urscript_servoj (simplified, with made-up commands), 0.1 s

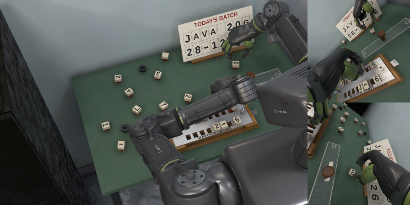R joints 53 18 -21 55 60 -85 -59, 611 -191 77, -1 -1 -100, 38 92 -2, 35, tips 15 22 124, 24 72 125, 6 72 125, -10 40 66, -22 39 60. L joints 57 8 -78 106 21 -102 81, 428 -62 89, 0 1 -100, -100 2 0, 21, tips 15 -29 124, 24 -64 125, 6 -65 125, -10 -43 56, -22 -41 51. Torso joints 432. Base. Camera -216 355 1130, 57 -15 -81, -32 -95 -5
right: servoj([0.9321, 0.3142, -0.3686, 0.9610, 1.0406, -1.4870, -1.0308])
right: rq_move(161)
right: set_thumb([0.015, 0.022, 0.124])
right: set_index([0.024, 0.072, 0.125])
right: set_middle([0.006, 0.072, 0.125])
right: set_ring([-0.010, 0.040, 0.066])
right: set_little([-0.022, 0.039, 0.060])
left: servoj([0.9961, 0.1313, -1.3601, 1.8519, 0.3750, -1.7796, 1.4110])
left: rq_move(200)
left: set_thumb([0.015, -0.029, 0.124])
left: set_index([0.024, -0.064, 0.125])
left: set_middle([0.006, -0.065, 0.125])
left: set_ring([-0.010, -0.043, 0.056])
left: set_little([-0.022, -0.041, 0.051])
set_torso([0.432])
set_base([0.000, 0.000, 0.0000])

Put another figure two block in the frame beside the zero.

right: servoj([0.9141, 0.3077, -0.3695, 0.9298, 1.0373, -1.4528, -1.0642])
right: set_thumb([0.015, 0.021, 0.124])
right: set_index([0.024, 0.071, 0.125])
right: set_little([-0.021, 0.039, 0.060])
left: servoj([0.9653, 0.1276, -1.3840, 1.8273, 0.3395, -1.7582, 1.4307])
left: rq_move(239)
left: set_thumb([0.016, -0.039, 0.122])
left: set_index([0.023, -0.058, 0.123])
left: set_middle([0.006, -0.061, 0.123])
left: set_ring([-0.010, -0.042, 0.056])
left: set_little([-0.021, -0.041, 0.051])
set_base([0.000, 0.000, 0.0001])
